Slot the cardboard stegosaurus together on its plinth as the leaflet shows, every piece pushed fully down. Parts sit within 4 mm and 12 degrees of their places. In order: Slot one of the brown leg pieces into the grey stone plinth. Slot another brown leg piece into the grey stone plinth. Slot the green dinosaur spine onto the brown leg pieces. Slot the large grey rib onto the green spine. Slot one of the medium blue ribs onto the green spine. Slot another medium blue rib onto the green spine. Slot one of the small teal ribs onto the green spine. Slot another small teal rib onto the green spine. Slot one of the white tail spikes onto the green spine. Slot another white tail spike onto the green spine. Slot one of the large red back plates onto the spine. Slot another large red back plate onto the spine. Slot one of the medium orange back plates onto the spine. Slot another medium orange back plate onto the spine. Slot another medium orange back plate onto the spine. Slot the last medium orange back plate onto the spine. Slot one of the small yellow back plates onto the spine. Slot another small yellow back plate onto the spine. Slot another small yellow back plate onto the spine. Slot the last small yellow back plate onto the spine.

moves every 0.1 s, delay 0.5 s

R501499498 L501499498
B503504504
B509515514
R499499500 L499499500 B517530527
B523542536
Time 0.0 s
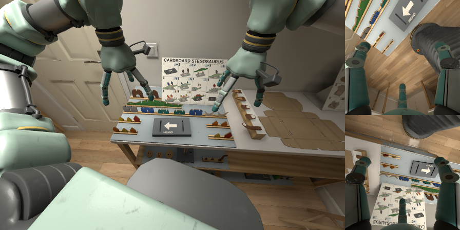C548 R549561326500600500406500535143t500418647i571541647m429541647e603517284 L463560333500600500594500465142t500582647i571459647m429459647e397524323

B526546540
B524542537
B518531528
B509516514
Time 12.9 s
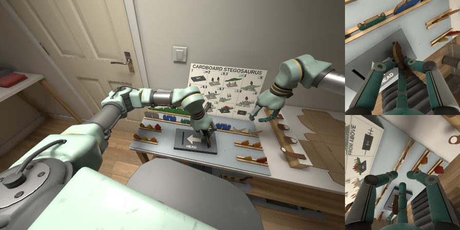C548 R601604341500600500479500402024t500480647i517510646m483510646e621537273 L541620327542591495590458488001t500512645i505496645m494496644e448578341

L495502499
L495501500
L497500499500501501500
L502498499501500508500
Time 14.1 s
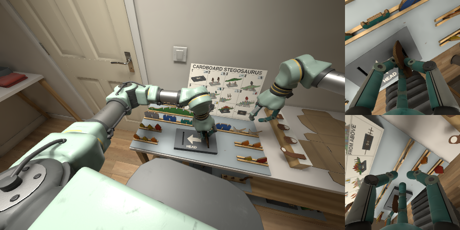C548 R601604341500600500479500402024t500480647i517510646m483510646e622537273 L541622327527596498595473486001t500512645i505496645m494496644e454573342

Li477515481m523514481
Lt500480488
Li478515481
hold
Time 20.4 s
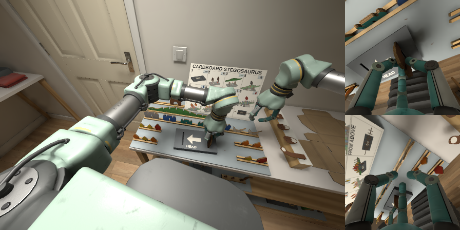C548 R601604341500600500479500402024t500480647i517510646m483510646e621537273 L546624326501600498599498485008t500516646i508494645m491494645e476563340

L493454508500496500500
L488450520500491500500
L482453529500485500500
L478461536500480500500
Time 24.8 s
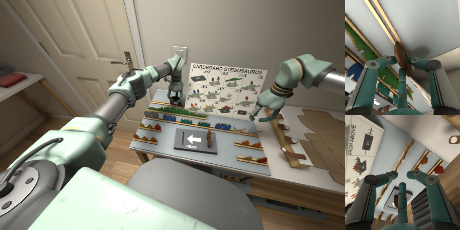C548 R601604341500600500479500402024t500480647i517510646m483510646e622537273 L505626399500600500521500598024t500520646i517490646m483490646e461562343

Lt500500499i496503500m504503500
Lt500501500i496503500m500500499
Lt500489494i489507493m512507492
Lt500479489i480512485m522513484
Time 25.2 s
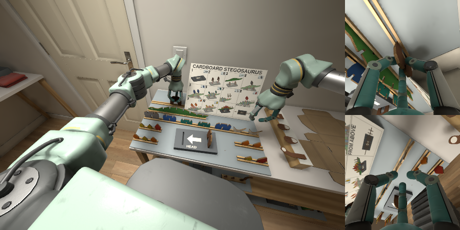C548 R601604341500600500479500402024t500480647i517510646m483510646e621537273 L505626399500600500521500598015t500514647i514492646m486492647e461562343

L499497498t500474485i477515480m526516480
L499493498t500476485i480515483m521516483
L499486497i484515485m516516485
L499477495t500479487i482514484m513516488
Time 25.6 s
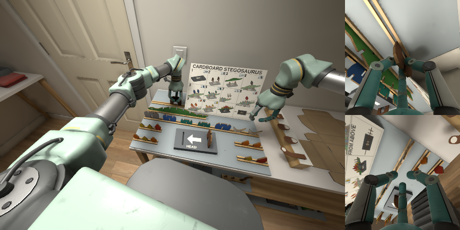C548 R601604341500600500479500402024t500480647i517510646m483510646e622537273 L505626399500600500521500598010t500514647i511493647m489494647e461562343

L500466489501505499500i483513485m512515489
L500460481502510497500t500480488m516514487
L499462473503516496500
L499470468504520494500i483513486
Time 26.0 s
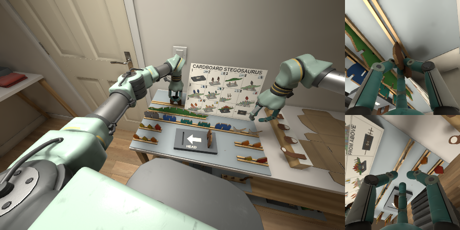C548 R601604340500600500479500402024t500480647i517510646m483510646e621537273 L505626399500600500521500598000t500510646i505494644m498494643e461562343

L499478467504522494500m515513487
L500484467504523494500t500481488i483512486e470505498
L500488466503522494500t500481489i484512487m514513488e473507497
L500490465503522494500
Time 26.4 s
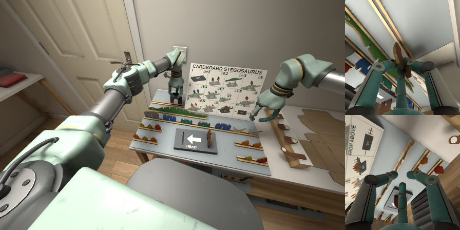C548 R601604340500600500479500402024t500480647i517510646m483510646e621537273 L506617397501600501526499597000t500510646i505494644m498494643e456557344

L500492465504522494500m513513488
L500494465504523494500t500482489
L500496465504523494500i484511487
L500497465503523494500
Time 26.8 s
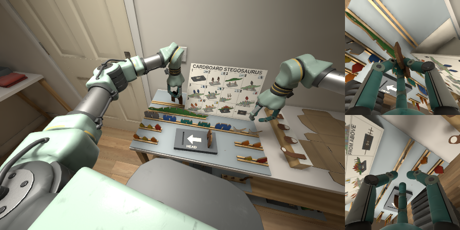C548 R601604341500600500479500402024t500480647i517510646m483510646e622537273 L506608387508600505548491588000t500510646i505495644m499494643e442555344

L500499465504522494500
L501500465504522494500
L501501465504522494500
L501502465503523494500
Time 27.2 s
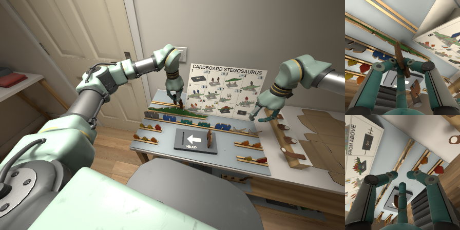C548 R601605341500600500479500402024t500480647i517510646m483510646e622537273 L506606376517598507568484572000t500511646i506495644m499494643e433558343

L500503465503523494500
L500504466504522494500
L500505466504522494500
L501507466504522494500
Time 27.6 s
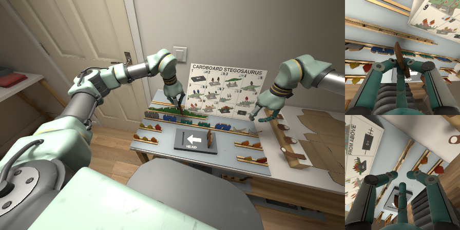C548 R601604341500600500479500402024t500480647i517510646m483510646e622537273 L507606364525597506583476551000t500511646i506495644m499494643e425560341

L501510464504523494500
L501513462504522494500
L501518462503518495500t500481489
L501523465502514496500
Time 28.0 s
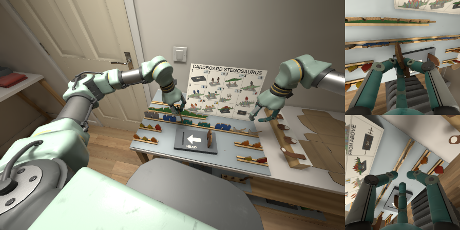C548 R601604341500600500479500402024t500480647i517510646m483510646e622537273 L507607353533594502591468526000t500511646i506495644m499494642e420563339

L501524475
L500521486500504499500
L499513495
hold
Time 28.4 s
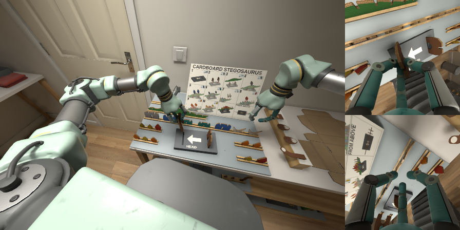C548 R601605341500600500479500402024t500480647i517510646m483510646e622537273 L508610341539592498592461500000t500511646i506495644m499494642e416567336

hold
L500499499
hold
hold
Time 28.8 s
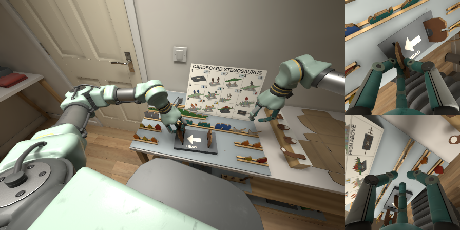C548 R601604341500600500479500402024t500480647i517510646m483510646e622537273 L508618332542591494590458488000t500510646i506495644m499494642e414573335

Lt500482489
L500499500
L501499500
Lt500481489
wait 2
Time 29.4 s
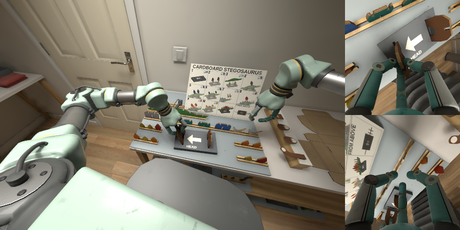C548 R601605341500600500479500402024t500480647i517510646m483510646e622537273 L508620331542591494590458488000t500511646i506495644m499494642e414574334

L500493499500498499500
L499488499499496498500
L499489498498491496500
L499495497497489495500
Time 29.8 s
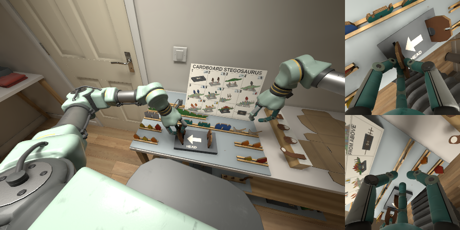C548 R601605341500600500479500402024t500480647i517510646m483510646e622537273 L509620332542591494590458488000t500511646i506495644m499494643e414574334

L500504497497489495500
L500508498498493497500
L500508498
hold
hold
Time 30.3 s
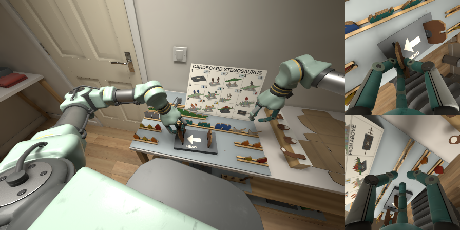C548 R601605341500600500479500402024t500480647i517510646m483510646e622537273 L509617332545589495589455494000t500511646i506495644m499494642e413573334

hold
L499502499500499500500
L499504499
L497506499
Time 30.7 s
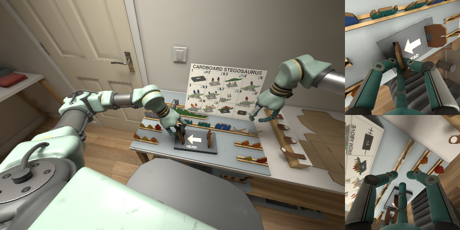C548 R601604341500600500479500402024t500480647i517510646m483510646e622537273 L509620331548588497588452502000t500511646i506495644m499494642e411577332

L497505500500499500500
L496504500
L496503500
L496501499
L497500499500500501500
